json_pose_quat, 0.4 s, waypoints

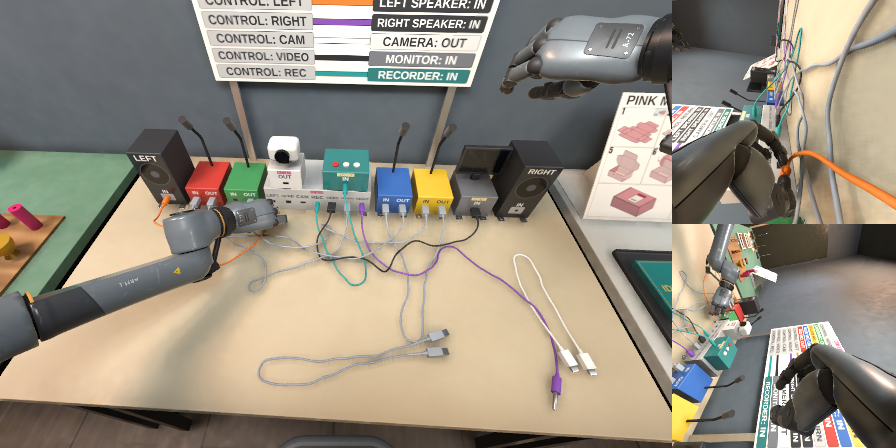R 554 -268 394, 73 -2 -69, 27 93 26, 11, tips 16 27 123, 25 65 125, 6 44 74, -13 41 67. L 629 163 30, 74 -6 -67, -10 97 -20, 2, tips 17 -31 108, 25 -55 109, 6 -45 63, -14 -43 56. Base. Head 0 50. Camera 127 0 600, 64 0 -77, 0 -100 0
{"right": {"position": [0.554, -0.268, 0.394], "rotation": [0.390, 0.179, 0.900, 0.067], "gripper": 0.011, "thumb": [0.016, 0.027, 0.123], "index": [0.025, 0.065, 0.125], "middle": [0.006, 0.044, 0.074], "ring": [-0.013, 0.041, 0.067]}, "left": {"position": [0.629, 0.163, 0.030], "rotation": [0.398, -0.089, 0.910, -0.072], "gripper": 0.002, "thumb": [0.017, -0.031, 0.108], "index": [0.025, -0.055, 0.109], "middle": [0.006, -0.045, 0.063], "ring": [-0.014, -0.043, 0.056]}, "base": [0.000, 0.000, 0.000], "head": [-0.001, 0.874]}

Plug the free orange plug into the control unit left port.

{"right": {"thumb": [0.017, 0.027, 0.123], "ring": [-0.013, 0.041, 0.066]}, "left": {"position": [0.632, 0.160, 0.030], "rotation": [0.388, -0.085, 0.915, -0.075], "gripper": 0.000, "thumb": [0.020, -0.041, 0.104], "index": [0.024, -0.043, 0.101]}}
